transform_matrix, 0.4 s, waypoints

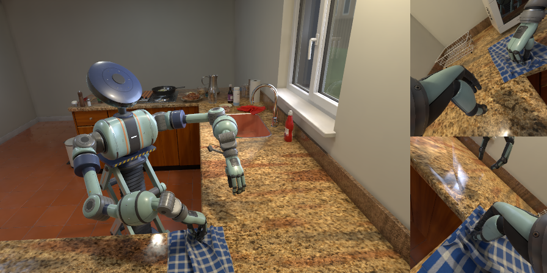R 670 -99 19, 1 1 -100, 47 88 1, 0, tips 15 39 126, 21 53 126, 3 51 127, -12 47 121. L 680 120 126, 3 -2 -100, -86 50 -3, 39, tips 15 -20 124, 21 -74 125, 4 -74 125, -12 -75 122. Camera 1242 -621 771, -64 66 -39, 73 68 -3
right matrix: -0.882 0.471 0.014 0.670 0.471 0.882 0.008 -0.099 -0.008 0.013 -1.000 0.019; gripper: 0.000; thumb: 0.015 0.039 0.126; index: 0.021 0.053 0.126; middle: 0.003 0.051 0.127; ring: -0.012 0.047 0.121
left matrix: -0.503 -0.864 0.026 0.680 -0.864 0.502 -0.016 0.120 0.001 -0.031 -1.000 0.126; gripper: 0.039; thumb: 0.015 -0.020 0.124; index: 0.021 -0.074 0.125; middle: 0.004 -0.074 0.125; ring: -0.012 -0.075 0.122

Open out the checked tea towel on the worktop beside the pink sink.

right matrix: -0.882 0.471 0.013 0.669 0.471 0.882 0.008 -0.103 -0.008 0.013 -1.000 0.023; thumb: 0.019 0.077 0.107; index: 0.019 0.033 0.116; middle: 0.005 0.038 0.120
left matrix: -0.507 -0.861 0.033 0.682 -0.862 0.507 -0.017 0.120 -0.003 -0.037 -0.999 0.126; gripper: 0.040; thumb: 0.015 -0.019 0.124
